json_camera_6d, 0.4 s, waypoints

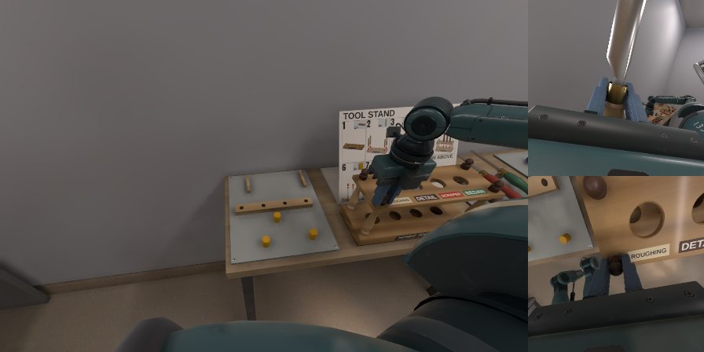R 282 55 519, -1 74 68, 99 -10 12, 20. L -439 -19 50, 56 -75 36, 81 38 -45, 26. Base. Head -25 42. Camera 525, 0 -74 -67
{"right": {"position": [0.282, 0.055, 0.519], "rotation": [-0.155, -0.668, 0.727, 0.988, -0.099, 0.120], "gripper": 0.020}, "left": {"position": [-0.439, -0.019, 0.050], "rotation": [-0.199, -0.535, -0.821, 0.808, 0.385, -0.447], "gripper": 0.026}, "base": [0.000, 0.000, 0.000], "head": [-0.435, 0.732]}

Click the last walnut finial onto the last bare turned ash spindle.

{"right": {"position": [0.282, 0.063, 0.526], "rotation": [-0.144, -0.668, 0.730, 0.990, -0.090, 0.112], "gripper": 0.000}, "left": {"position": [-0.439, -0.020, 0.049], "rotation": [-0.197, -0.538, -0.820, 0.806, 0.387, -0.448], "gripper": 0.000}, "base": [0.000, 0.000, 0.000], "head": [-0.434, 0.732]}
